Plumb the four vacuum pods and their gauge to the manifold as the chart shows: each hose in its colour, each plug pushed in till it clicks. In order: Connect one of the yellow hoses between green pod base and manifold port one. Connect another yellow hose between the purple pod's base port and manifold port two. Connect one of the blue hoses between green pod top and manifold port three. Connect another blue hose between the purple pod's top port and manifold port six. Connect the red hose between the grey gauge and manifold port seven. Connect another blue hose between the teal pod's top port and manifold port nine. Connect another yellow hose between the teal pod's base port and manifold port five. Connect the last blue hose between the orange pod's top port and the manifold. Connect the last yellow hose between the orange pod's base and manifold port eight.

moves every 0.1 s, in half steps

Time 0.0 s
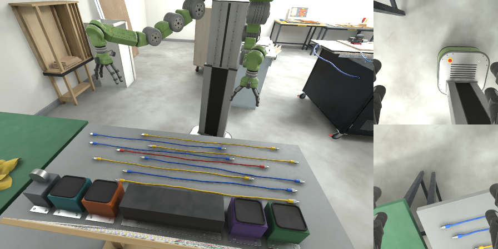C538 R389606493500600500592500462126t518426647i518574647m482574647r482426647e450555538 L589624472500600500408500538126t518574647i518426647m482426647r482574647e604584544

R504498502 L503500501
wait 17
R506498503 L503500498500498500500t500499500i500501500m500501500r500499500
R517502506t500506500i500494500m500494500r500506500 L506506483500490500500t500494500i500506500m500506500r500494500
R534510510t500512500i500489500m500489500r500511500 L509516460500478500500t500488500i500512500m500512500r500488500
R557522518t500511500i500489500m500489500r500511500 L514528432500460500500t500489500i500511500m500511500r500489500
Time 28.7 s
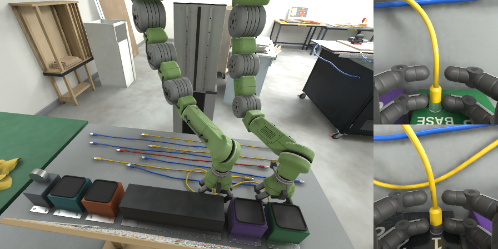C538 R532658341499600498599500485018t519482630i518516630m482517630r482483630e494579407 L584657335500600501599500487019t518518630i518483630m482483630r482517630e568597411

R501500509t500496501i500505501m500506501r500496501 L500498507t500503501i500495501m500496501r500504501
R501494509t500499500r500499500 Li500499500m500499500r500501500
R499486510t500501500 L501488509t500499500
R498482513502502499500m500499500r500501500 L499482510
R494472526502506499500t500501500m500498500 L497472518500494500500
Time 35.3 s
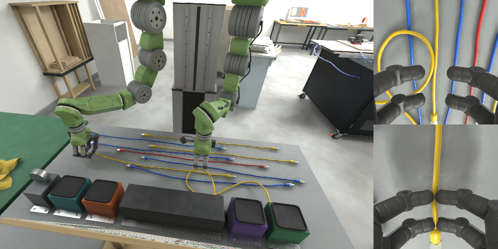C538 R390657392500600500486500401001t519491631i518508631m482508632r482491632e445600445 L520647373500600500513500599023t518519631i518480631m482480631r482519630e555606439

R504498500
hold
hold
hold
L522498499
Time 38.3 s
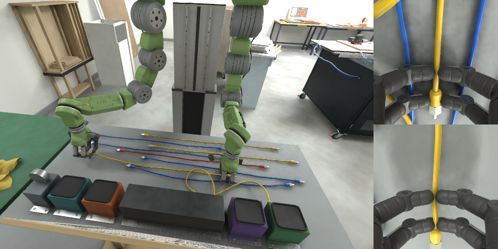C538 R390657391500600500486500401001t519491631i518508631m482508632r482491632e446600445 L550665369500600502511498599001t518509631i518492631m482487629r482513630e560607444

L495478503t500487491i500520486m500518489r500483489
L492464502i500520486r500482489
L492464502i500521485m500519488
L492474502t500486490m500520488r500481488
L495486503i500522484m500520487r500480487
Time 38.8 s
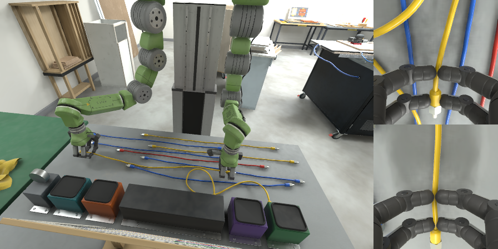C538 R390657391500600500486500401001t519491631i518508631m482508632r482491632e446600445 L548659370500600502511498599000t518509630i518493631m482487629r482513629e560607444

Lt500485489i500523483m500521486
Li500523482m500522486r500479486
Li500524481m500522485r500478485
R504496502 L503498501500502500500t500484488m500523485
R516484500500496500500 L503494498500506500500
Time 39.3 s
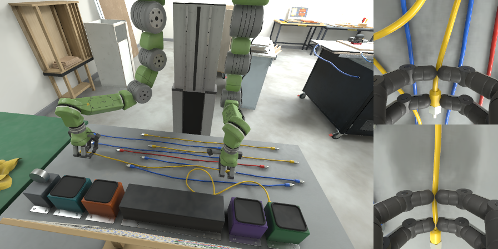C538 R390657391500600500487500401001t519491631i518508631m482508632r482491632e446600445 L547658370500600503512497599000t519509630i518493630m482487629r482512629e560606443

R535470496498490501500 L504490495500512500500
R558448492497482499500 L507482492500522500500
R579432489497478499500i500484490m500485490r500516490 L510476490500532500500
R590420487497476499500t500511492i500482488m500482488r500519488 L511472487500536500500
R594420487497474499500t500513491i500480486m500480486r500521486 L510474485500538500500
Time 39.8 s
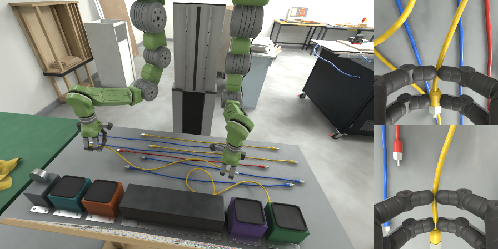C538 R408641389499600497504497400000t519491631i518507631m482508632r482491632e453600449 L549652366501600502536497593000t519509630i518493630m482487630r482512629e559606440

R596428486496470498500t500514490i500478484m500478484r500523484 L510480485500538500500
R600442486496468498500t500516488i500476482m500476482r500525482e526468522 L512486484498536501500e498500489
R608464483496464498500t500517487i500474480m500474480r500527480e528468528 L511492482498536501500e500502493
R615484484496460498500m500475480e523484528 L509498483499536498500
R620496484495458496500e519500524 L509502483500536500500
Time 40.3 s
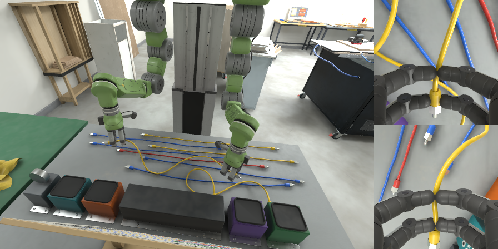C538 R436630385501600494535494407000t519492631i518507631m482507631r482492631e460594456 L552650362501600502565498576000t519509630i518493630m482487630r482512629e559605436

R622500483495456496500e513504518 L509502483500536500500
R622500483494456494500e508506509 L509500483498538501500
R621500481494456494500e504506502 L510500485498538501500
R619506482496456493500 L508504486500536500500
R617514483496456493500 L504506486500536500500
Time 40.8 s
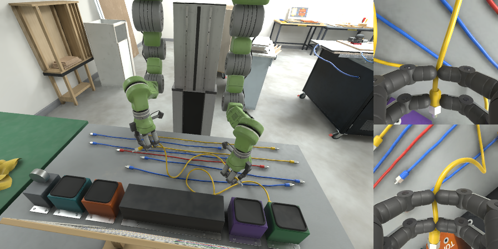C538 R467631380507599492568489428000t519492631i518507631m482507631r482492631e462595458 L554651357501600501586499550000t519509631i518493630m482487630r482512629e559604432

R614528485496456493500 L501508486498536501500
R611542484496456493500 L501510486498536501500
R608552483496456493500 L499510487498536501500
R607554484496456493500 L499510487500536500500
R606552483496456493500 L500510484500538500500
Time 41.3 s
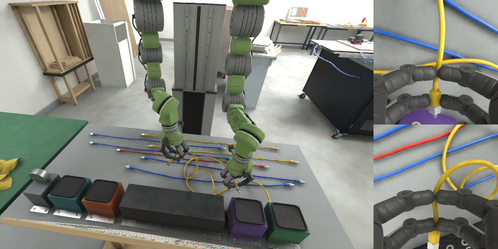C538 R496643376514599494590485460000t519492631i518507631m482507631r482492631e465599452 L554654353501600501598499519000t519509631i518493630m482487630r482512629e559604429

R598550478495458491500 L501510486498538501500
R580540467498462492500 L499510487498536501500
R559526459498466492500 L499510487498534501500
R536514458497476495500 L498506489498526501500
R518506467498486497500 L500504496500518500500
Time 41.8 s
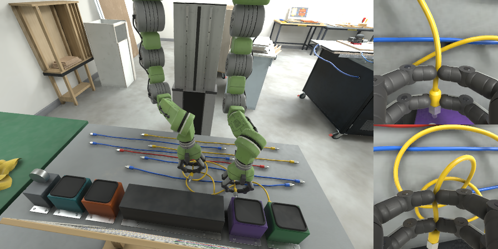C538 R513651368519598498597481486000t519492631i518507631m482507631r482492631e471599440 L554657349500600500600500491000t519509631i518493630m482487630r482512629e559603426

R505500481498492497500 L500500500500510500500
Rt500515488i500476482m500477482r500524482
Rt500512492i500481488m500482488r500519488 L499498503
Rt500508495i500486492m500487492r500514492
hold
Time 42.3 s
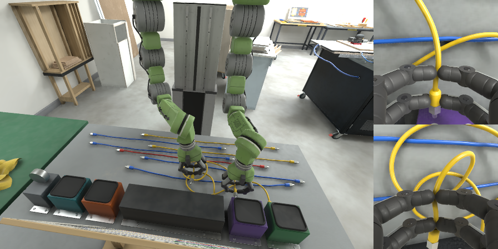C538 R513651365521598498597479490000t519491632i518508632m482507632r482492632e472598438 L554657349500600500599500487000t519509631i518493630m482487630r482512629e559603426

Rt500509494m500486491
R498500501r500515491 L498498501
L497498502
hold
hold
hold
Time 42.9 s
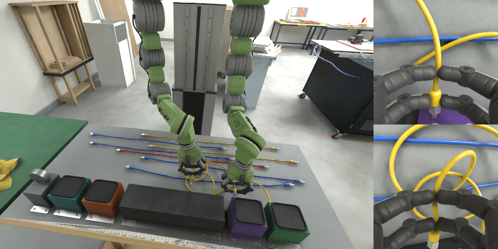C538 R513652365521598498597479490000t519491632i518508632m482507632r482492632e472598438 L554657349500600500599500487000t519509631i518493630m482487630r482512629e559603426

hold
R498500501
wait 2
L500498496
L498498489
L498498480
L498498476
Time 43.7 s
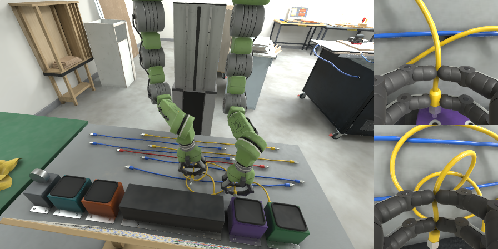C538 R513652365521598498597479490000t519491632i518508632m482507632r482492632e472598438 L554657347500600500599500487000t519509631i518493630m482487630r482512629e559602423

L499498478
L498498480
L497498483
L495496484r500478485
L496496481
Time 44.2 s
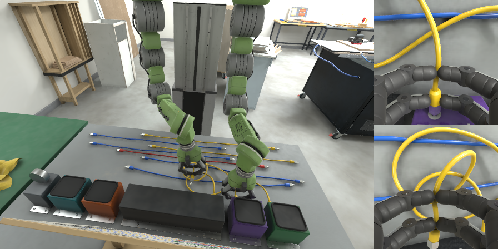C538 R513652365521598498597479490000t519491632i518508632m482507632r482492632e472598438 L553657342500600500599500487000t519509631i518493630m482487630r482512629e558601418

L497496479
L497496479
L496496481
hold
hold
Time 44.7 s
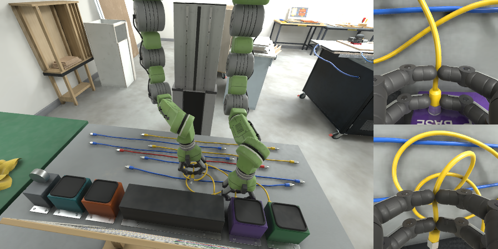C538 R513651366521598498597479490000t519491632i518508632m482507632r482492632e472598438 L553657340500600500599500487000t519509631i518493630m482487630r482512629e558600416

hold
L497496488i500524482
L498498489t500490492i500516488m500517490r500484490
L500498496t500501497i500501496m500505497r500496497
L498498501t500509500i500489500m500495501r500505501
L500498504t500510500i500487500m500493501r500507501
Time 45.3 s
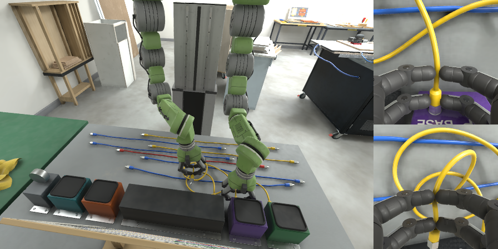C538 R513652365521598498597479490000t519491632i518508632m482507632r482492632e472598438 L553657340500600499599500487005t519512629i518490629m482487629r482514629e558600417

L500500507i500488501m500492501r500507502
R500498504 L501500509i500495501m500496501
L501496509m500499500r500501500
L500488507i500501500m500501500
L501482506t500499501r500499500
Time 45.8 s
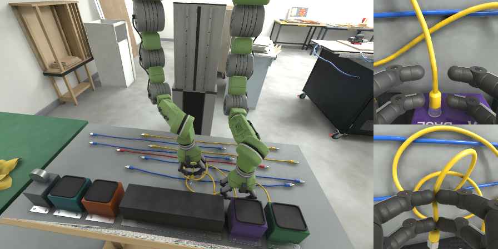C538 R513652365521598498597479490000t519491632i518508632m482507632r482492632e472598438 L553657341500600500599500487024t519520630i518480631m482480631r482520630e558601418

R504500500 L509474511
R513500499498498501500 L520468523
R539498496497496502500 L536470534
R558500489494492501500 L548478544
R553512476494490501500 L555484547
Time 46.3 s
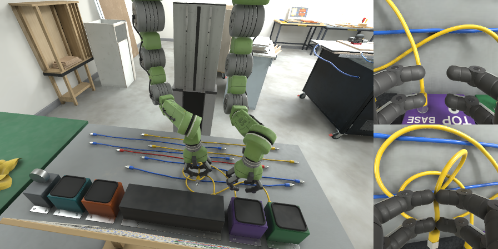C538 R520652364520598496598480493000t519491632i518508632m482507632r482492632e475598435 L560650348500600499599500487022t519519631i518481630m482481630r482519631e560602424

R535526466494492501500t500510493i500483489m500484489r500517489 L556486544
R517528465495494499500t500512492i500481487m500481487r500520487 L543488535
R503522473495496499500t500514490i500479485m500479484r500522485 L527492523
R496512486t500515488i500477482m500477482r500524482 L512496514
R496504498t500514489i500477483m500478483r500523483 L502496508501500497500
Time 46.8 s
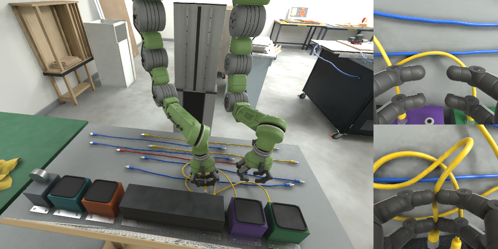C538 R526657356520598494598480499000t519492631i518508632m482507632r482492632e478596429 L570648355499600500599500487022t519519631i518481630m482481630r482519631e562603431

Rt500510493i500483489m500484489r500518489
Rt500508494i500485491m500486491r500515491
hold
L500500500
hold
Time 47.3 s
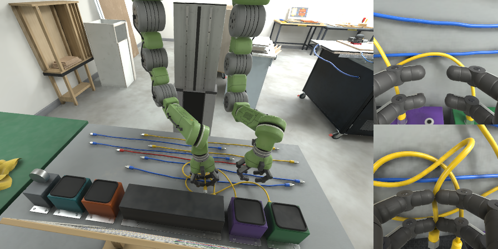C538 R525658356520598494598480499000t519491631i518507631m482507632r482491632e478596429 L570648356500600500599500487022t519519631i518481630m482481630r482519631e562603431

hold
hold
R498498497
R497496490
R495496484
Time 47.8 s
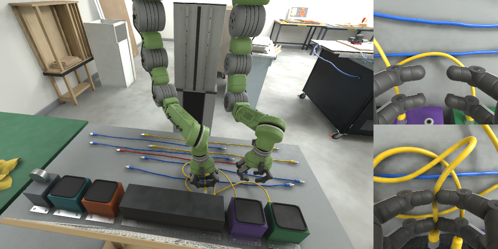C538 R525657355520598494598480499000t519491631i518507631m482507632r482491632e478596428 L570648356500600500599499487022t519519631i518481630m482481630r482519631e562603431

R493496481
R493498481
R496498481
R496498486
R497496483t500510493i500484490m500485489r500517489
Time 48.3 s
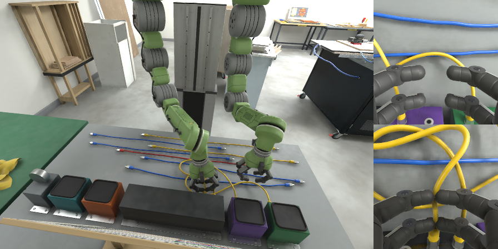C538 R524657350520598494598480499000t519491631i518507631m482507632r482491632e479594424 L570648356500600500599499487022t519519631i518481630m482481630r482519631e562603431

R496496481t500511492i500482488m500482487r500519487
R496496477t500513491i500480486m500480485r500521485
R496496477t500514489i500478484m500478483r500523483
R497496479t500516488i500476482m500476481r500525481
Rt500517487i500474480m500475480r500527480
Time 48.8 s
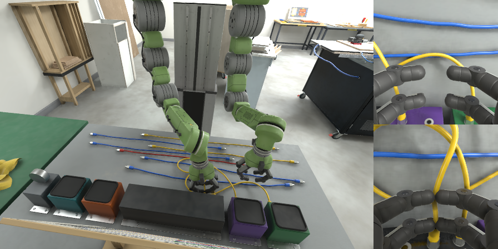C538 R524658348520598494598480499000t519492631i518507631m482507631r482492631e480592422 L570647356500600500599499487022t519519631i518481630m482481630r482519631e562603430

hold
hold
R496496486r500526480 L501500497500494500500
R497496488t499510491i500482486m500483486r500518486 L502500499500484500500
R498498492500500500500t499499496i500498495m500499495r500503495 L505500497500474500500
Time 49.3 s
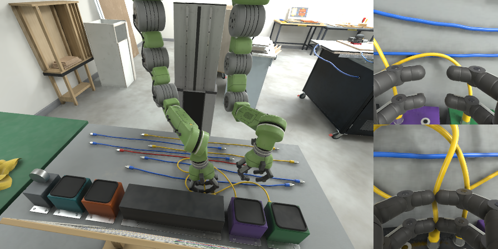C538 R524658348520598494598480499000t519492631i518507631m482507631r482492631e480593422 L571647356500600500600500492022t519519631i518481630m482481630r482519631e562603430

R498498497t500490500i500510499m500511499r500491499 L508500498500464500500
R498498501t500489501i500513501m500512500r500488500 L509500499500460500500
R499496505t500490502i500513502m500512501r500488501 L508500502500460500500
R499494510t500497500i500506501m500505500r500491501 L509498504500458500500
R497490515i500501500m500501500r500498500 L510496506500458500500
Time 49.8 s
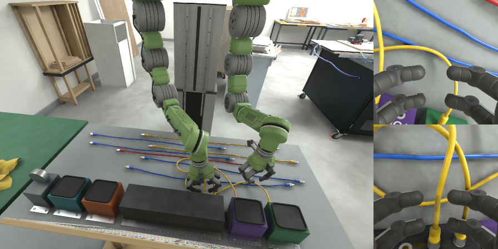C538 R524657349520598494598480498025t518480630i518520631m482520630r482478630e479593423 L573648355500600500595500531022t519519631i518481630m482481630r482519631e563603430

R493478520500502500500t500501500m500499500r500501500 L509496504500458500500
R487466529501510502500r500503500 L508498502500460500500
R475460545502528503500i500499500 L508498502500460500500
R460464558503544505500 L510498501500458500500
R444476555503556505500 L510498501500458500500
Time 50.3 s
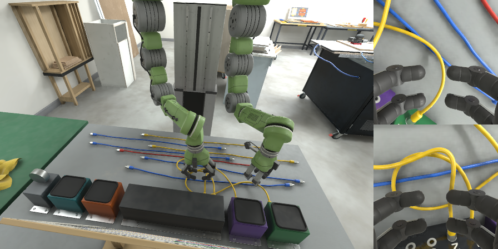C538 R517649359516598490595482476023t518481631i518519630m482519630r482481630e476597433 L576648356500600500577500564022t519519631i518481630m482481630r482519631e564603430

R435488540506564506500 L508498502500460500500
R428498528508568507500 L508498502500460500500
R426502520508568507500 L510498501500458500500
R427502517507568505500 L510498501500458500500
R426502515507568505500 L510498501499460498500
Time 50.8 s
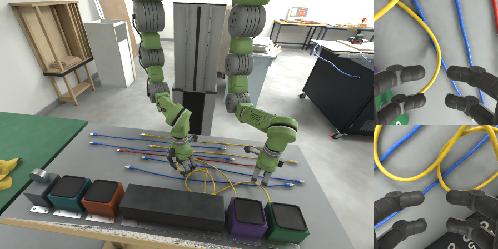C538 R499649365505599490565489425022t518481631i518519630m482519630r482481630e469600442 L579648356500600501548500588022t519519631i518481630m482481630r482519631e564603429

R425502518507568505500 L510498501499460498500
R425500518508566502500 L511498503500460500500
R428502519508566502500 L511498503500458500500
R428506516508566502500 L508498502500458500500
R428512516507566500500 L510498501500460500500
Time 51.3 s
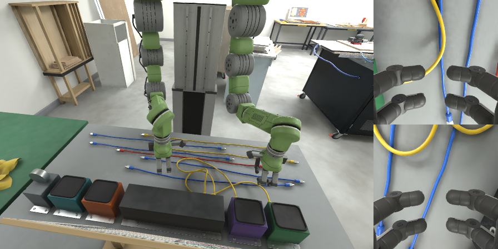C538 R479650369500600496510496401022t518481631i518519630m482519630r482481630e465601446 L582647356500600500512500599022t519519631i518481630m482481630r482519631e565603428

R433516516508562498500 L510500501500462500500
R446514515506548499500 L506500503499470498500
R464510509504532500500 L504498502499480498500
R482504506501516502500 L501498502498490501500
R493502504501506502500 L501498502
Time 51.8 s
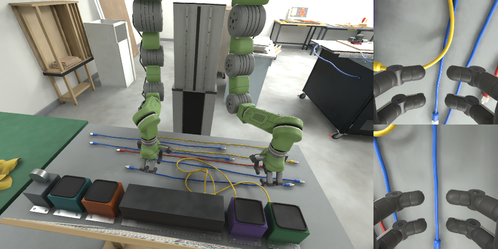C538 R469653372500600500477500403022t518481631i518519630m482519630r482481630e463601448 L583648356500600500492500600022t519519631i518481630m482481630r482519631e566604428

R499500503 L501498502500500500500
hold
hold
R493502504 L516496504
R485506506 L538494506503500501500
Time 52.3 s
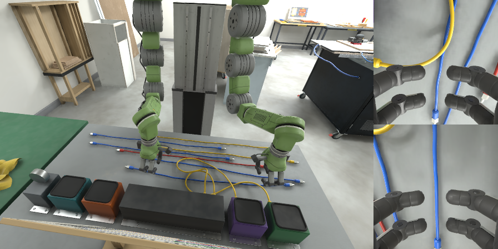C538 R468653372500600501477501403022t518481631i518519630m482519630r482481630e463601448 L586647356500600500492500600022t519519631i518481630m482481630r482519631e566603428

R476510507 L569494506507502500500
R470514508 L592496507509502499500
R464516509 L599502507512502500500
R462516510 L592508507512502500500
R462516510 L563524505511502498500
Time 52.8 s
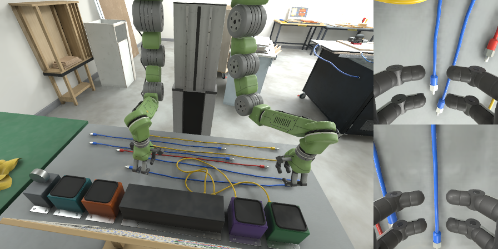C538 R460657374500600501477501403022t518481631i518519630m482519630r482481630e462602450 L609648358499600510494490599022t519519631i518481630m482481630r482519631e574600420

R462518510 L534542503510502497500
R463520512 L511554503508502498500
R465522511498500501500 L499558503506502499500
R470526508 L494556506
R479530508t500502500i500497500m500497500r500502500 L495546507t500498500i500503500m500503500r500497500
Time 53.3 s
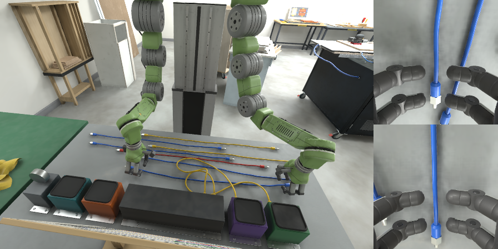C538 R452662375500600500477500403022t518481631i518519630m482519630r482481630e461603452 L611661358499599516495484599022t519519631i518481630m482481630r482519631e577599417

R489524504t500504500i500495500m500495500r500505500 L497530506t500495500i500505500m500505500r500495500
R495512503t500504500i500495500 L499514503500500500500i500505500m500505500r500495500
R498504501t500504500i500495500m500495500r500505500 L499504503t500496499i500505500m500505500r500495500
Rt500503500i500495500m500495500r500505500 Lt500497500i500505500m500505500r500498500
Rt500503500i500495500m500495500r500505500 Lt500497500i500505500m500499500r500501500
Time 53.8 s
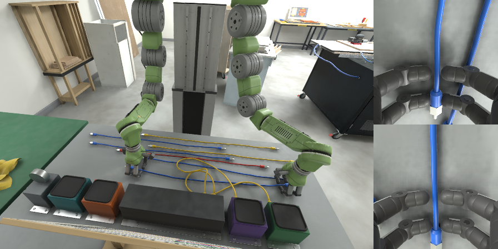C538 R450666376500600500477500403009t518487631i518512631m482512630r482488630e461603452 L611666359499599516495484599008t519512631i518488631m482486631r482514631e576599418

Rt500504500i500495500m500495500r500505500 Lt500497500i500505500m500499500r500501500
Rt500504500i500495500m500495500r500505500 Lt500496500i500505500
Rt500504500i500495500m500495500r500505500 Lt500496500i500505500
Rt500505499i500494499m500494499r500506499 Lt500496499i500506499
Rt500506499i500494499m500498499r500501499 Lt500500499i500502499r500499500
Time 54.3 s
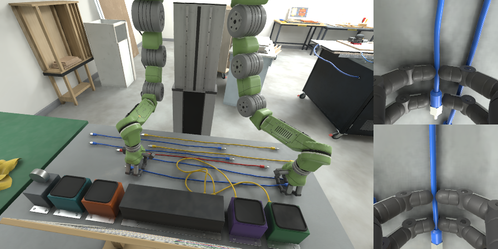C538 R450666376500600500477500403002t518490632i518508632m482509632r482491632e461603452 L611666359499599516495484599002t519510632i518492632m482485631r482515631e576599418

Rt500504497i500494496m500494496r500506496 Lt500494495i500511493m500510495r500489495
Rt500508494i500487491m500487492r500513492 Lt500487490i500519486m500519489r500481488
R501496502t500513490i500481486m500481487r500520487 L498496501t500483487i500524480m500524483r500476483
R501488502t500511493i500483489m500484490r500517490 L497488502i500524481m500523484
R505476501t500509494i500486491m500487492r500514492 L494474501i500523482
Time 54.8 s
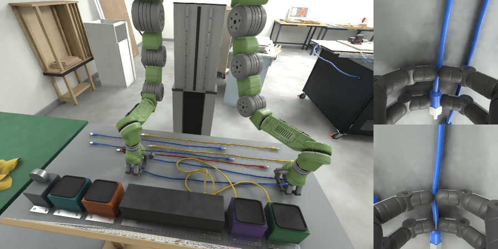C538 R451664376500600500477500403001t518491631i518508631m482508631r482492631e461603452 L610665359499599516495484599000t519509630i518494630m482488629r482513630e576599418

R509466499i500486492 L489464502m500522486
R509464499 L488464500
R507474500 L489472502m500522485
R504486500 L494484501
hold
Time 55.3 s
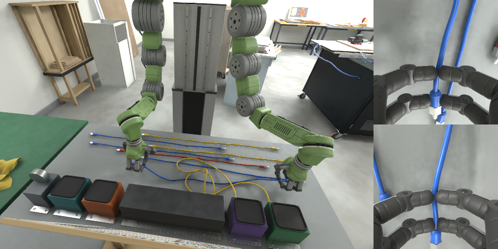C538 R453658375500600500477500403001t518491631i518508631m482508631r482492631e461603452 L608658359499599516495484599000t519509630i518494630m482488629r482512630e575599418

hold
hold
hold
hold
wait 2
R512482500499492498500 L496492500497510499500
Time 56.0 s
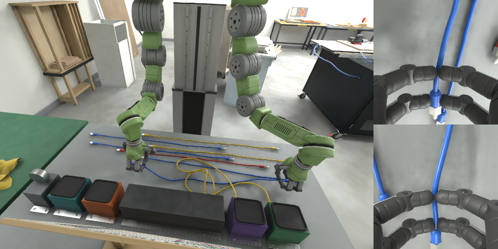C538 R453658375500600500478500403001t518491631i518508631m482508631r482492631e461603452 L609658359499599516496484599000t519509630i518494630m482488629r482512630e575599418

R527460498497482499500 L491482496497524499500
R546432496496468500500 L487472494497540499500
R563414493496458500500i500485490m500485491r500515491 L482466492496552500500
R578418492496450500500t500511492i500482488m500483489r500518489 L480468489495558503500
R587438491495444499500t500513491i500480487m500481487r500520487 L479476487495560503500
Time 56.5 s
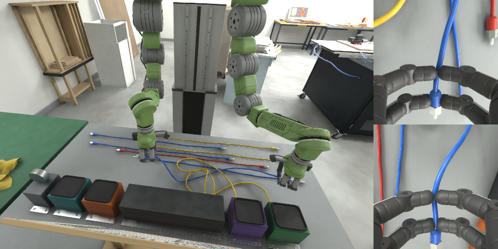C538 R466641373500600496507496400000t518491631i518507631m482508631r482492631e463600450 L605652356504599512532488594000t519509630i518494630m482488629r482512630e573600420

R596464490494438497500t500514490i500478485m500479485r500522485 L478488485495562503500
R601488490494434497500t500515489i500477483m500477483r500524483 L476498486495562503500
R601504490493434495500t500517487i500475481m500475481r500526481 L478502485496562505500
R599512491493434495500 L479506484496562505500
R593528490493434492500 L485510483496560505500
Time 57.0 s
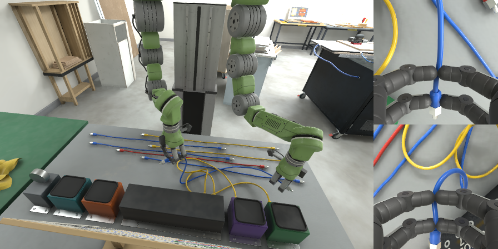C538 R495639370506599491566489425000t518492631i518507631m482507631r482492631e467599447 L599651351505600504581493558000t519509630i518493630m482488629r482512630e571600421

R587544487493432492500 L490512483496560505500
R581554483495434491500 L492514482499562505500
R573556478495436491500 L493516481499562505500
R554554466495440491500 L493514481499560505500
R538548457497446490500 L494514482499556505500
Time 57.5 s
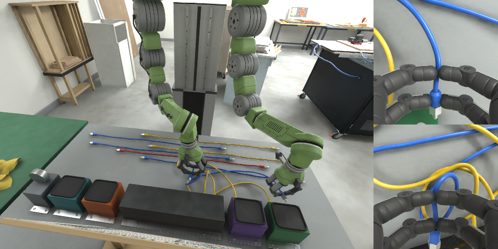C538 R513652365516599495594484469000t518492631i518507630m482507631r482492631e472599439 L598655346502600501599498512000t519509630i518493630m482488629r482512630e571599418

R522536462498460492500 L495510487498546504500
R509524472497474495500 L497506490499532503500
R501510486498488497500 L496502498499516503500
R498502497t500515488i500477484m500478483r500524483
Rt500512491i500482489m500483488r500519488
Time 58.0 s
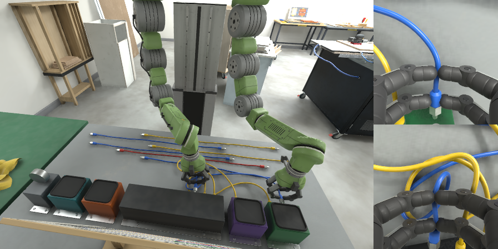C538 R517657359520598498597480490000t518492631i518507630m482507631r482492631e474597432 L597657344499600500599501487000t519509630i518493630m482488629r482512630e572598416

Rt500508494i500487493m500488492r500514492 L499496503
Rm500487492
hold
hold
hold
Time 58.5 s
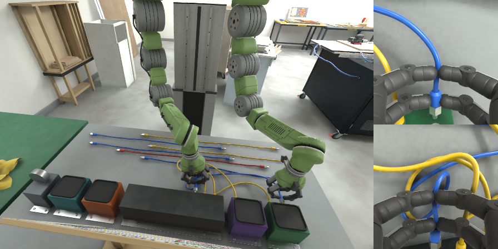C538 R517657359520598498597480489000t518491632i518507630m482508632r482492631e474597432 L597657343499600500599501487000t519509630i518493630m482488629r482512630e572598416

hold
hold
hold
R497498495497498499500 L498498497499500498500
R496498489 L498498489
R495500480497496499500 L496496481
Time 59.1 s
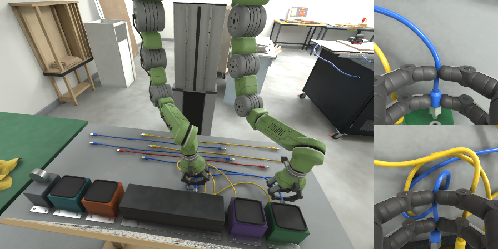C538 R516657357521598497597479491000t518491632i518507630m482508632r482492631e474597431 L597657342500600500599500487000t519509630i518493630m482488629r482512630e572598415

R495500475498496501500 L494496478
R494498478498496501500 L495498480501500497500
R495498480 L497498483
R494498482 L496498486
R494498482 L495496484498500501500
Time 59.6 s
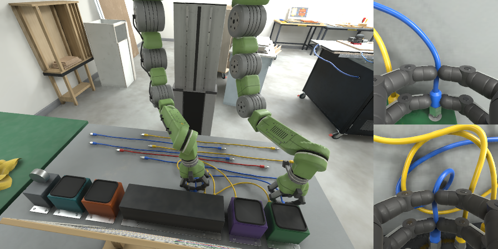C538 R515658351520598497598480493000t518491632i518507630m482508632r482492631e475595426 L597657337501600501599499487000t519509630i518493630m482488629r482513630e573596411

R495498480t500511492i500484490m500484489r500517489 L496496481
R496498477t500512491i500482488m500482487r500519487 L495496480
R495496475t500514490i500480487m500480485r500521486 L495496480
R495496475497500499500t500515488i500478484m500478483r500523483 L497496479
Rt500517487i500476482m500476481r500525481
